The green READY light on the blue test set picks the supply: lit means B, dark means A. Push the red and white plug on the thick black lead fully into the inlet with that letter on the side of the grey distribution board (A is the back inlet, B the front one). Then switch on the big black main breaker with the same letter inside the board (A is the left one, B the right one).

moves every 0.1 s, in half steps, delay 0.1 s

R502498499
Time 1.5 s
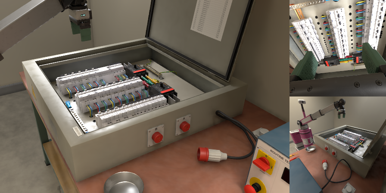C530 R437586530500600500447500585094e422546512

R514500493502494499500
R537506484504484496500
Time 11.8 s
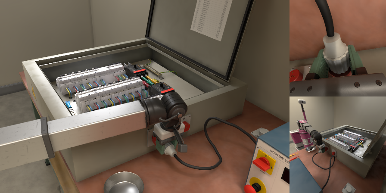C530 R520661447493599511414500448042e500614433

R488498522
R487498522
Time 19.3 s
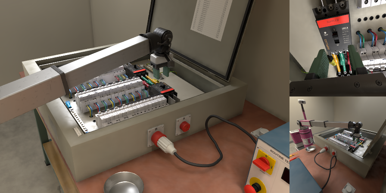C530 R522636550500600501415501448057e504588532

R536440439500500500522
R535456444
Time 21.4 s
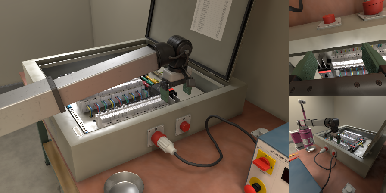C530 R531628477500600501415501448094e509584465

R502508385
R503508386
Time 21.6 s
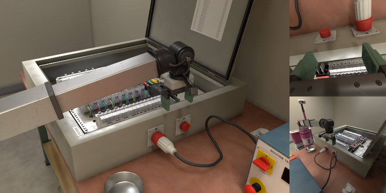C530 R531629465500600501415501448094e509585453

R502508389
R502508394
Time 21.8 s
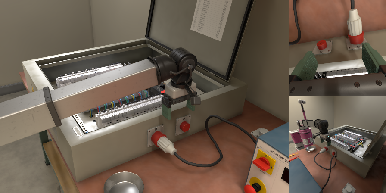C530 R532631453500600501415501448094e509586442

R501506414
R501504439
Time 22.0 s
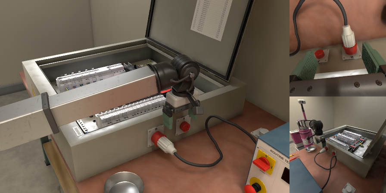C530 R532631443500600501415501448094e508587433

R502502468
hold
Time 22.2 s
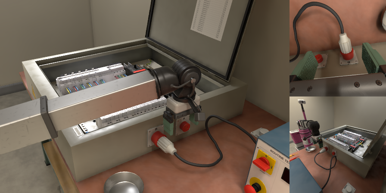C530 R532632439500600501415501448094e508587429

hold
R498498501
hold
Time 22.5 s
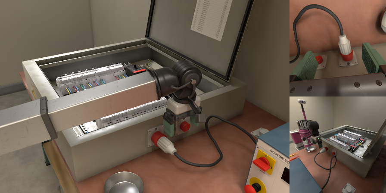C530 R532632438500600501415501448094e508587429

hold
hold
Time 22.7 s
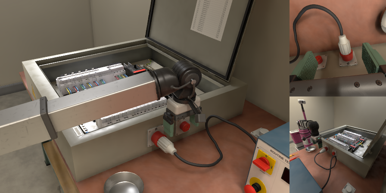C530 R532632438500600501415501448094e508587429

hold
hold
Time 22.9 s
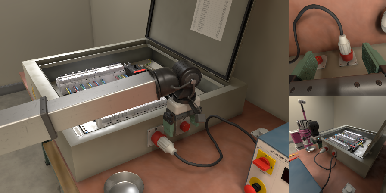C530 R532632438500600501415501448094e508587429

hold
hold
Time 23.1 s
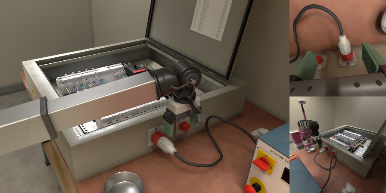C530 R532632438500600501415501448094e508587429

hold
hold
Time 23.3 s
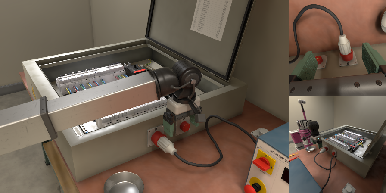C530 R532632438500600501415501448094e508587429

done
